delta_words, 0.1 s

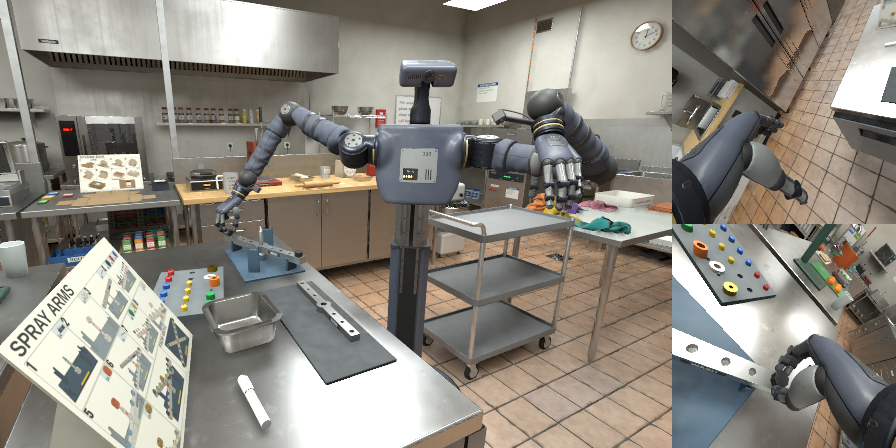R -425 403 1402, 0 100 0, -74 0 -67, 20, tips 15 26 124, 24 61 125, 6 62 125, -10 43 56, -22 41 51. L 445 147 774, 0 100 0, 16 0 99, 96, tips 15 12 123, 21 -106 124, 4 -106 125, -13 -107 122, -28 -104 102. Base. Camera 1392, 0 26 97, 100 -1 0

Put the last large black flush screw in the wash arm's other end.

R down 1 cw 20 close 15t502516496i498491497m500497499r500500500l500500500 L away 1 B500500500
